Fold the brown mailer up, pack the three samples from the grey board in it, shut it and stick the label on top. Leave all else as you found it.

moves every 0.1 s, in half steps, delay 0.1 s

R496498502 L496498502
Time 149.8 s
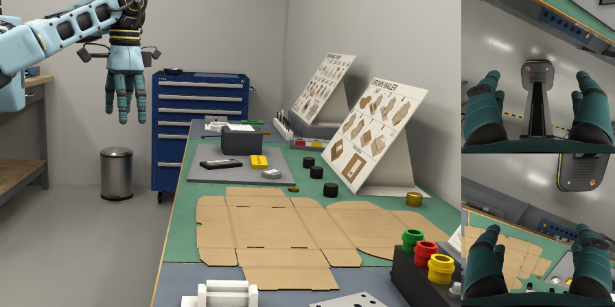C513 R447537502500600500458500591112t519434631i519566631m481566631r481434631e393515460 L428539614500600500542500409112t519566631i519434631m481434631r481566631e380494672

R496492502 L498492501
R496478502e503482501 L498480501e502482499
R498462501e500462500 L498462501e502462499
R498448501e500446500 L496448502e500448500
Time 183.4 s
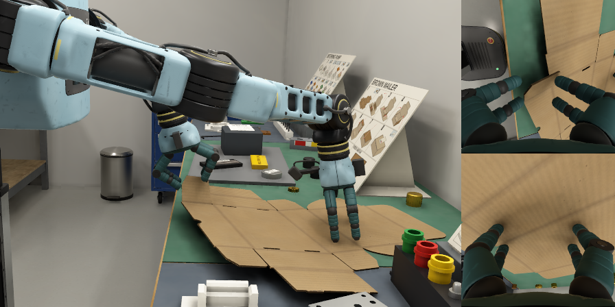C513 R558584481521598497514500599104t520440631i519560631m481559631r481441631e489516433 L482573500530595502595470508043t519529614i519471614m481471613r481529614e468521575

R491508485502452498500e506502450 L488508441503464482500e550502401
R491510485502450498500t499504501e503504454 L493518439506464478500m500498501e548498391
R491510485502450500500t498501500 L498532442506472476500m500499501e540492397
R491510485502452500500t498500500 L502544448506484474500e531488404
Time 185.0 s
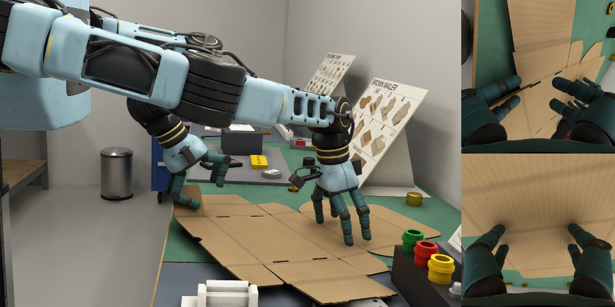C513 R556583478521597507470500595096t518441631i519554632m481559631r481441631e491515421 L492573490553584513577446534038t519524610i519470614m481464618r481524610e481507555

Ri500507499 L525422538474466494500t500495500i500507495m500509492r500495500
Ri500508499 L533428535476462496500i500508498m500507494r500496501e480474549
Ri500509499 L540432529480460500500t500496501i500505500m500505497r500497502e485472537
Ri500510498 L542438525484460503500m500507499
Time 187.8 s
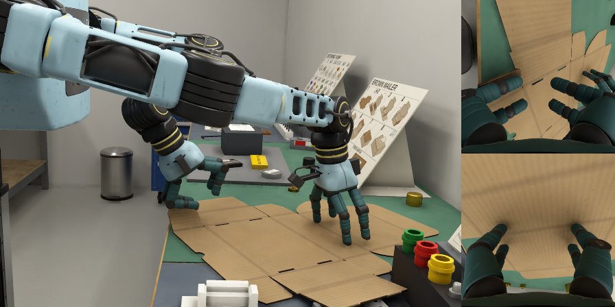C513 R556583477521598506468500595098t519445632i519559632m481559631r481441631e491515421 L491577484552584518580445523036t519523609i519471613m481477609r481523609e482509544

Ri500500499 L498494502t500501500m500499500r500501500
R496504500t500497500 L498480498i500503497
R498506500 L500460496498502500500t500504503i500499501m500496503r500504503
R498508500t500498500 L500440494496508506500
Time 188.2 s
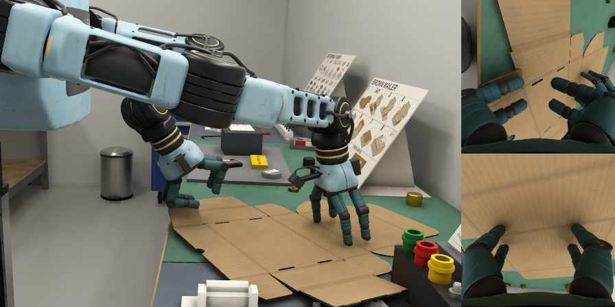C513 R556583478521598507468500595101t518442631i519558631m481559631r481441631e491515421 L491575484553583518580445524033t519524609i519475610m481476609r481524609e482508545

L502430494493518510500
L500432496495526516500t500506505i500494505m500494505r500506505
L498442498497534518500t500505504
R498508498 L492462499505538518500i500496503
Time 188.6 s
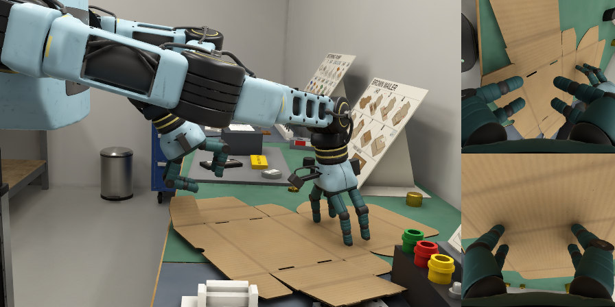C513 R556583478521598507468500595102t518441631i519558631m481559631r481441631e491515421 L491566483550586512584449519040t519528613i519472612m481472612r481528612e482504549

Ri500501501 L490482499511542515500t500505503i500495504m500494504r500505504
L486496499515542513500i500496503r500504503
L484502497517544513500
Ri500501500 L482504499517542513500
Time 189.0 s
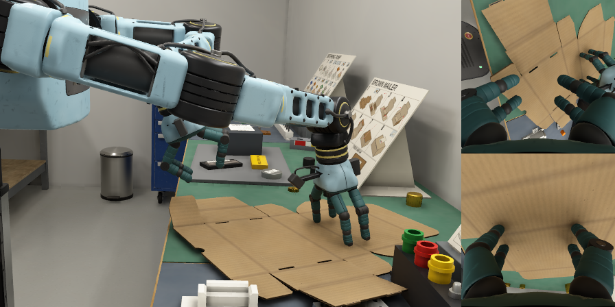C513 R556583478521598507468500595102t518441631i519559631m481559631r481441631e490515421 L489561483543590505590457495054t519535618i519465618m481465618r481535618e482499554

L482504499517542513500t500503503i500496503m500497503r500504503
L482504499519542513500
L484504499519544513500
Ri500502500 L484504499519544513500
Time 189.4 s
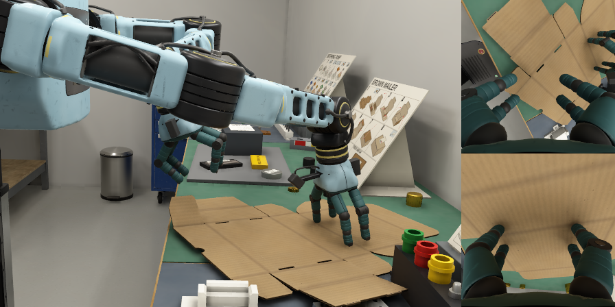C513 R556583478520598507468500595102t518441631i519559631m481559631r481441631e491515421 L486562483537593504589466470060t519538621i519462620m481462621r481538620e482498554

Rt501499500 L484504499517542513500t500502504i500498504m500497504r500502504e500484494
L482502499517542513500i500498504r500502504
Ri500502499 L482502497517542513500
L482502497519544513500
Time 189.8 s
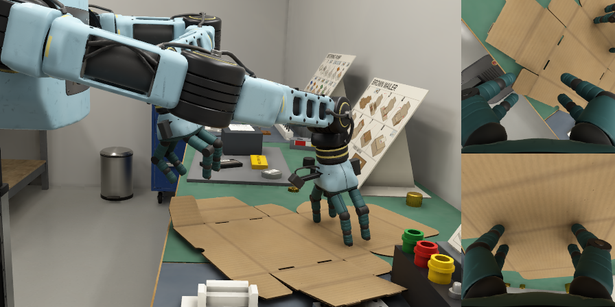C513 R556583478520598507468500595102t519441631i519559632m481559631r481441631e490515421 L484563483532594505582475449064t519540624i519460623m481460623r481540623e482496553

L484504497519544513500t500503505i500497507m500497507r500503507
L482504499519544513500t500504506
L482504499517542513500
L482504499517542511500
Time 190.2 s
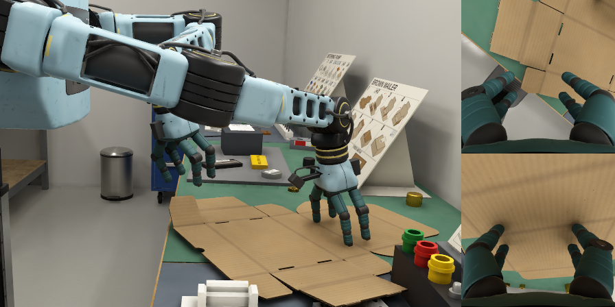C513 R556583478521598507468500595103t519441631i519559631m481559631r481441631e490515421 L481563482526596508567488427072t519544630i519456630m481456630r481544630e482495550

L484504497517540511500
Ri500501500 L488502497513530509500
hold
hold
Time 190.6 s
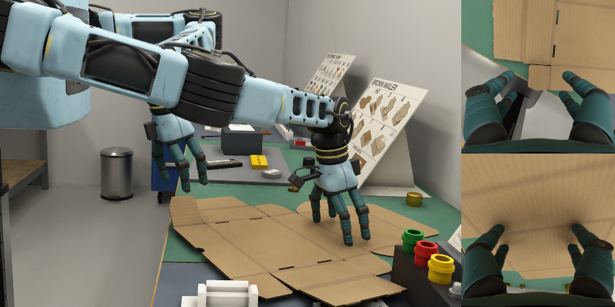C513 R556583478521598507468500595103t519441631i519559631m481559631r481441631e490515421 L478564482523597512551498414072t519545631i519456631m481456631r481544631e483494548

Rt499500500
Rt499500500
Rt500500501
Rt501500500 L500510502498500496500t500497497i500503497m500503497r500497497
L500526506493502489500t500493500i500510500m500510500r500490500
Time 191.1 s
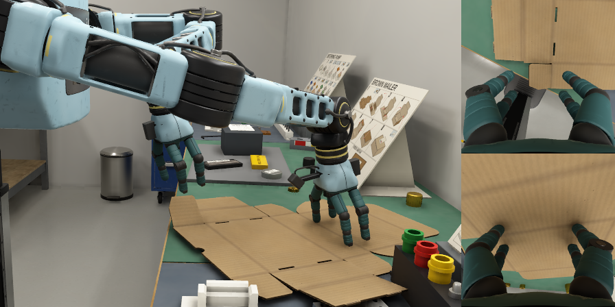C513 R555583478521598507468500595103t518441631i519560631m481559631r481441631e490515421 L478564482522597512550499413072t519545631i519456631m481456631r481544631e483494548

L497542510489506485500t500498497i500502495m500502495r500498495
Ri500500499 L495550512487508481500t500496491i500502491m500502491r500498491
Ri500499500 L495554510487508481500i500500490m500500490r500500490
L495554508487506481500t500496492i500503492m500503492r500497492
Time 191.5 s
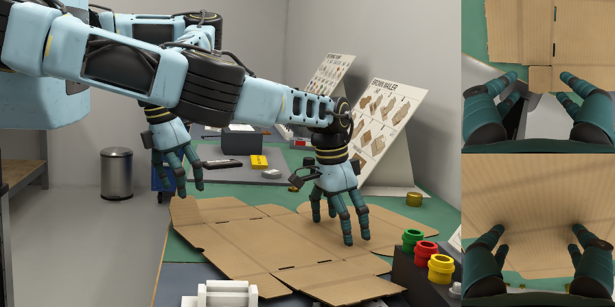C513 R556584478521598507468500595103t519441631i519560631m481559631r481441631e490515421 L478570484530595506547491412061t519538624i519461625m481461625r481538625e482497550

L498552504487506483500t500495493i500505493m500505493r500495493
Rt500501500 L498552502487506485500t500494494i500507494m500507494r500493494
L502546496489506487500t500494499i500510498m500510498r500490498
L507536488t500495496i500505495m500505495r500495495
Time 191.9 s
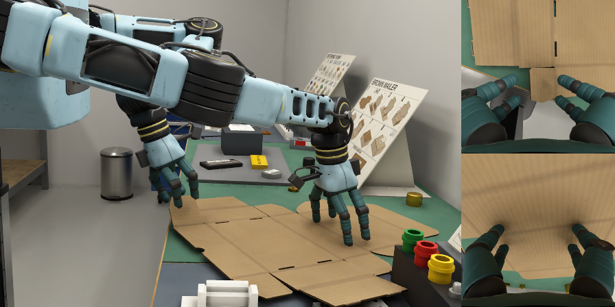C513 R556584478521598507468500595103t519441631i519560631m481559631r481441631e490515421 L478579484539592498542480412048t519532615i519468616m481468616r481532616e482501551

L512524481494502494500t500496495i500504495m500504495r500496495
Rt500501501 L516516475t500497496
L518508473500500500500t500498497i500502497m500502497r500498497
Ri500498501 L518502473504500502500t500498498i500502498m500502498r500498498
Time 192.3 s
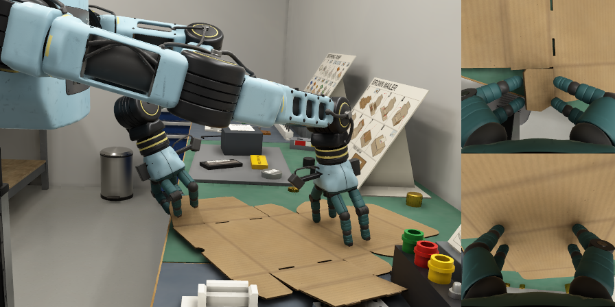C513 R556584478521598507468500595103t519441631i519560631m481559631r481441631e490515421 L480583482542591495541477412038t519527611i519473612m481473612r481527612e482503550

L516498477506498504500t500497498i500503498m500503498r500498498
L514494479508496505500t500496499i500503498m500503498r500497498
L511494483510496505500t500496500i500503499m500503499r500497499
Ri500498501 L509492485512496507500t500495500i500504499m500504499r500496499
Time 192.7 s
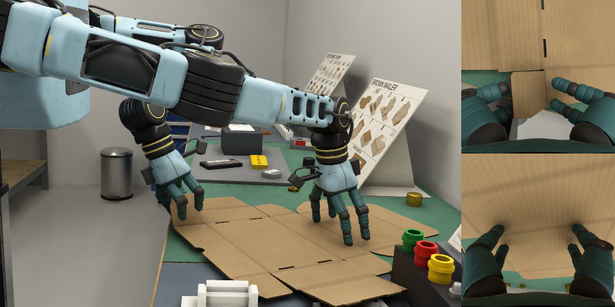C513 R556584478521598507468500595103t518441631i519560631m481559631r481441631e490515421 L483583478540591498542480411032t519524609i519475610m481475610r481525610e483504546

L507494488513494507500t500495500i500505500m500505500r500495500
L507494490515494507500t500495500i500505500m500505500r500495500
L505496492513494507500t500495500i500501500m500505500r500495500
L502496496512494507500t500496500i500499500m500505500r500495500
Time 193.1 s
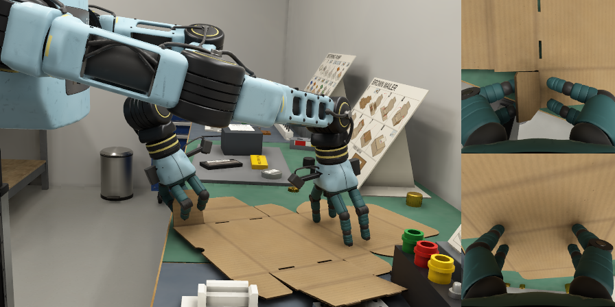C513 R556583478521598507468500595103t518441631i519560631m481559631r481441631e490515421 L484582476536593507546489412021t519517609i519480609m481481609r481519609e483504540

L500496496510496507500t500495500m500505500r500495500
Ri500497501 L500498498510496505500t500496500m500505500r500495500
L500498500508496505500t500495500m500500499r500495500
L500498500508496505500t500495500m500499500r500495500
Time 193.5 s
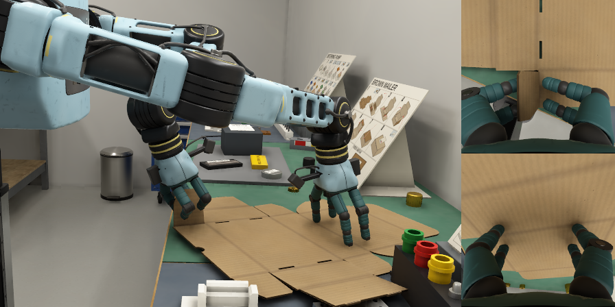C513 R556583478521598507468500595103t518441631i519560631m481559631r481441631e490515421 L484581476533593513548495412016t519511609i519479609m481486610r481514609e483504538

Lt500495500r500495500
L500500500504498502500t500495500r500495500
Rt501502501 L500500500r500495500
Lt500499499i500503499m500503499r500498499
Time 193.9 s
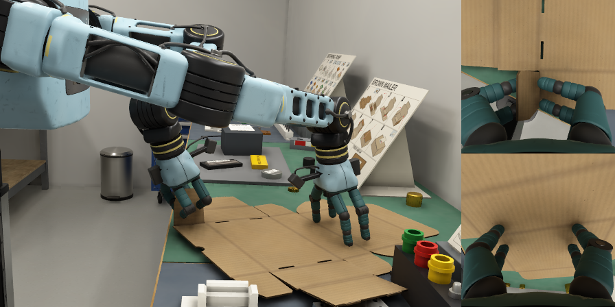C513 R555583478521598507468500595103t518441631i519560631m481559631r481441631e490515421 L484581476531594516549499413010t519505609i519479609m481484610r481508609e483504537

Lt500496496i500511494m500510494r500493494
Lt500492491i500518487m500517486r500487487
Lt500489489i500520483m500520482r500484483
Lt500492492i500514488m500516485r500486485
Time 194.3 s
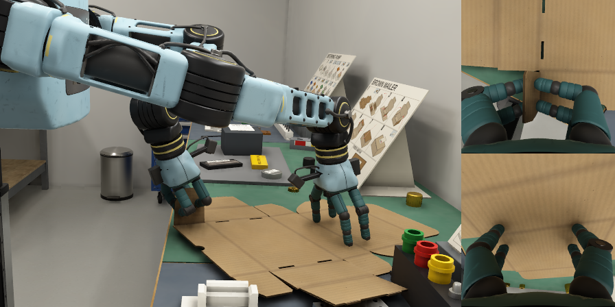C513 R556583478521598507468500595103t519441631i519560631m481559631r481441631e490515422 L484581476531594516550499413000t519502605i519487605m481490606r481503606e483504537

Rt500502500i500496500 Lt500492493i500512490r500486486
R498508498502500500500 Li500512491
hold
Ri500496501
R496506500
R496496500
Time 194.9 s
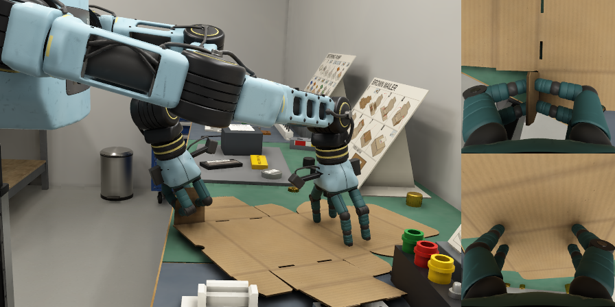C513 R556584478520598507468500595102t519441631i519559631m481559631r481441631e490515422 L485581476531594516549499413000t519502605i519488605m481490606r481503605e483504537

R496482500
R498470500 L497498510502502500500
R496462500t500500501i500500501 L498496520500506500500
R498470502500506500500t500499500i500502500 L501496536500510500500
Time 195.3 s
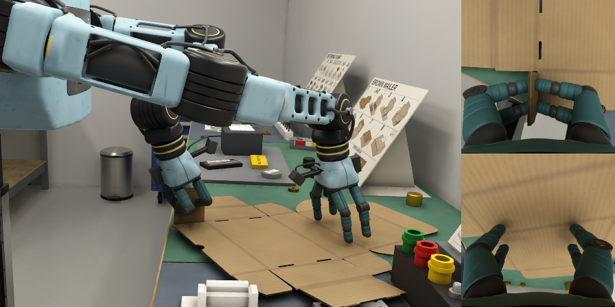C513 R556581478520598507468500595098t519442631i519556631m481559631r481441631e491515420 L485581476531594516549499413000t519502605i519488605m481490606r481503605e483504537

R498484506500512500500i500503500 L506496549500514500500
R499496510500516500500i500502499 L509498561502518500500e496476558
R499500510500518500500 L511500569502522500500e493472570
R497502510500518500500 L512500575502524500500e488472579
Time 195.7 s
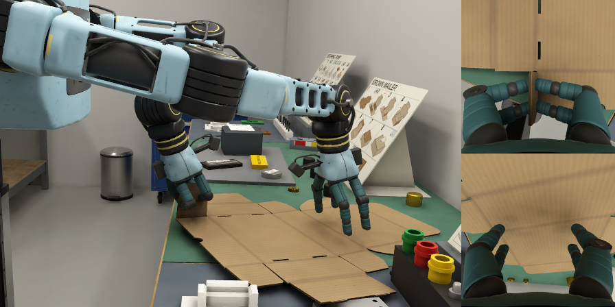C513 R556578479521598506474499596101t519441631i519559631m481559631r481441631e491513421 L486581484532594514541499409000t519502605i519488605m481490606r481503605e483501544

R497502508500518498500 L512500579502524500500e481472585
R497502510500518498500 L514498579500526500500
R499502508500518498500 L516498579500526500500
R499500510500518500500 L516498577500526500500
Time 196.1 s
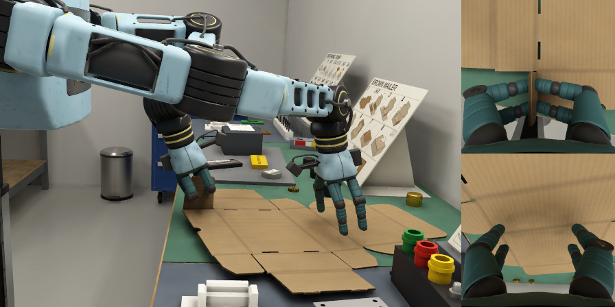C513 R556579480522598504484499599102t519441631i519559631m481559631r481441631e491513423 L488581496534594509528499404000t519502605i519488605m481490606r481503605e481497557

R499502508500516500500 L516500573502524500500
R498504506500512500500 L515500565502522498500
R498508502 L514500557502518498500
L511498545502514500500
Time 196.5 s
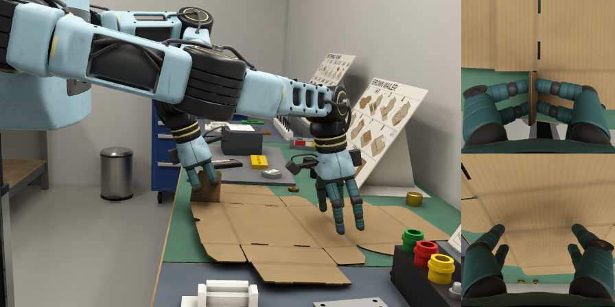C513 R556580481522598502492500600102t519441631i519559631m481559631r481441631e491514426 L491581508535594505515499401000t519502605i519488605m481490606r481503605e475493571

L508498533502510500500
L505498518
hold
hold
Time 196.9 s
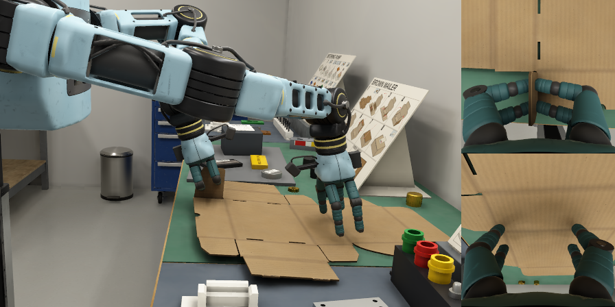C513 R556580482522598502492500600102t519441631i519559631m481559631r481441631e491514426 L493581513535594503509500400000t519502605i519488605m481490606r481503605e470492577

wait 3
L496498500
hold
Li500511492
hold
hold
R496506506500498500500
R495512514500496500500
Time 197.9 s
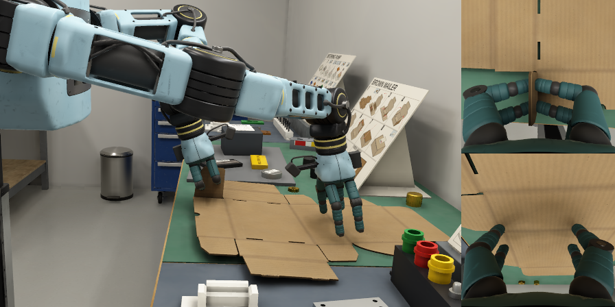C513 R556580482522598502492500600102t519441631i519559631m481559631r481441631e490514427 L493581513535594503509500400000t519502605i519488605m481490606r481503605e470491578

R495518518
R495520516502496500500
R495520510
R496518504 L498496500500502502500
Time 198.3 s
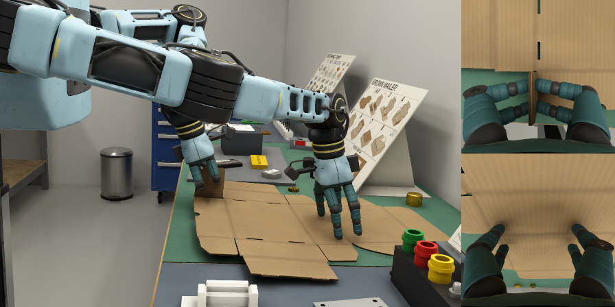C513 R556583484522598503490499599103t519440631i519559631m481559631r481441631e490515430 L493580513535594503509500400000t519502605i519488605m481490606r481503605e470491578

R496516500 L504476500499502514500e491478507
R498514498 L512454503498500528500e485460511
L520436504497500540500r500486484e483456511
L526430502495500544500e485462507
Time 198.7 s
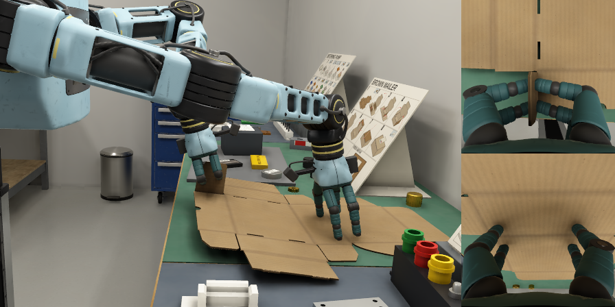C513 R556584485522598503490500599104t518439630i519559631m481559631r481441631e489516431 L493577513527596503509500400000t519502605i519488605m481490606r481503605e469489578

Rt500503501i500500501 L532428502494500546500e492472501
L536428503492500548500e498482496
L542430503494500548500
Rt501504501i500499501 L544434503494500548500
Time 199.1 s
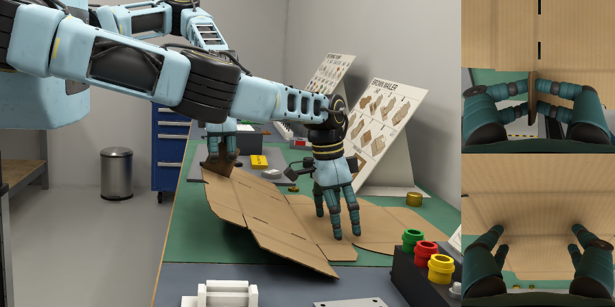C513 R556584485521598503490500600104t518440631i519560631m481559631r481441631e489515431 L499564514498600499510499400000t519502605i519488605m481490606r481503605e467483579

L548438504494502546500
L550442504494502546500
Rt501504502 L556446506494500546500
L558450506494500546500
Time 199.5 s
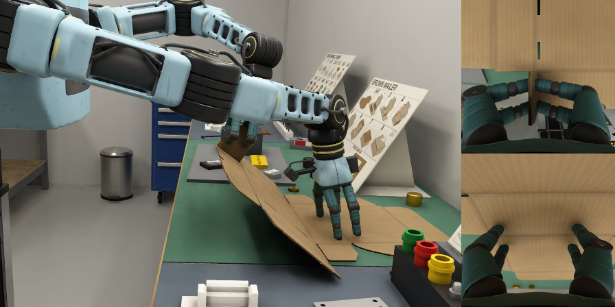C513 R556583485521598503490500599104t519440630i519560631m481559631r481441631e489515431 L505556515476597497509499400000t519501605i519488605m481490606r481503605e470484575

L558454506495500544500
Ri500498500 L554462504495500540500
Rt500505501 L540474503496500528500
L520486502
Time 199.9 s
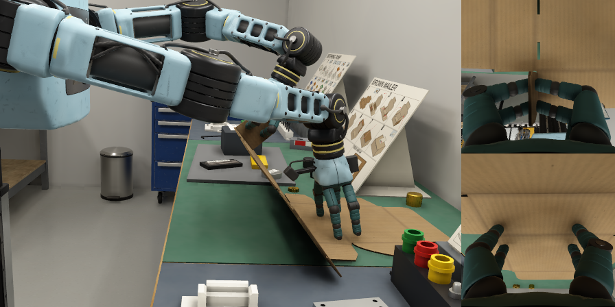C513 R556583485521598502490500599104t519440631i519560631m481559631r481441631e489515432 L514549516452587493510498401000t519501605i519488605m481490606r481503605e478488562

L490504499503502492500
Rt501506502 L464518497504502474500
Ri500497501 L448530494505502462500
L440536493505500456500e459470569
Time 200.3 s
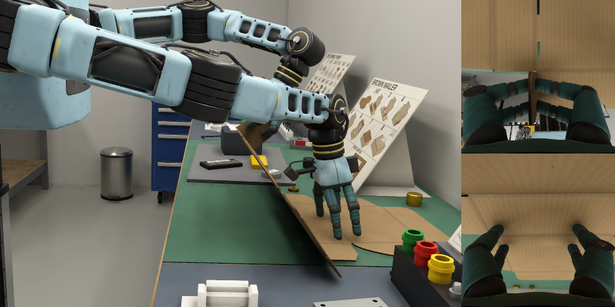C513 R556583485521598502490500600104t519440631i519560630m481559631r481441631e489515432 L513550516456590494510498400000t519501605i519488605m481490606r481503605e477488563

L440540493506500454500e459472561
Ri500496502 L442544494506500454500e462476553
Rt500507502 L444548492503500456500e467484544
R498514498502500498500 L448552492503500456500
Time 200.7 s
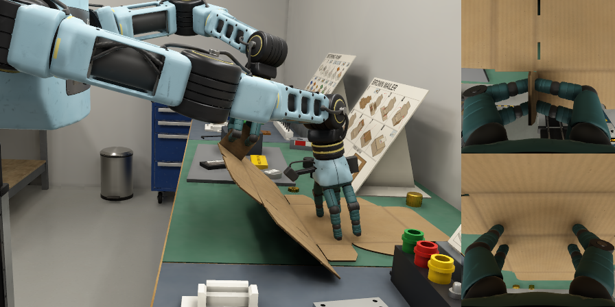C513 R556584485521598502490500599104t519440631i519560631m481559631r481441631e489515432 L503558515482598498509499400000t519501605i519488605m481490606r481503605e470483575

L452556494503500456500
L456554495503500458500
L468540496502500468500
Ri500495502
